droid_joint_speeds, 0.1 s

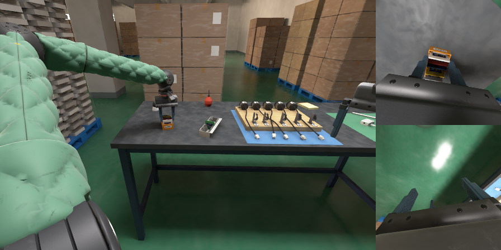R joints 92 23 -65 108 -80 114 -92, 640 36 229, 0 0 -100, 0 100 0, 110. L joints -4 115 -12 98 114 -71 63, 608 752 55, 0 0 -100, -87 50 0, 50. Torso joints 449. Camera 122 71 438, 61 65 -45, 73 -68 0

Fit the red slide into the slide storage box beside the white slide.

[0.00, 0.01, 0.00, 0.01, 0.00, 0.00, 0.00, 0.00, 0.01, 0.00, -0.01, 0.01, 0.00, 0.00, 0.01, 0.42, 0.001]
